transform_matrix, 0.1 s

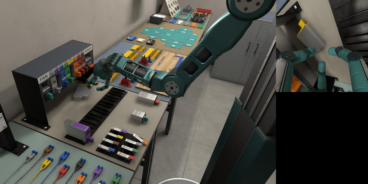R 534 -328 92, 44 -17 -88, -13 96 -25, 33, tips 0 -25 153, 21 12 153, -22 12 153. Base. Camera 395 551 684, -8 -81 -58, -100 4 7
matrix: -0.886 -0.131 0.444 0.534 -0.227 0.959 -0.169 -0.328 -0.404 -0.251 -0.880 0.092; gripper: 0.033; thumb: 0.000 -0.025 0.153; index: 0.021 0.012 0.153; middle: -0.022 0.012 0.153
base: 0.000 0.000 0.000

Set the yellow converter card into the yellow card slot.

matrix: -0.858 -0.133 0.496 0.551 -0.252 0.951 -0.182 -0.347 -0.447 -0.281 -0.849 0.062; index: 0.022 0.012 0.153
base: 0.000 0.000 -0.001
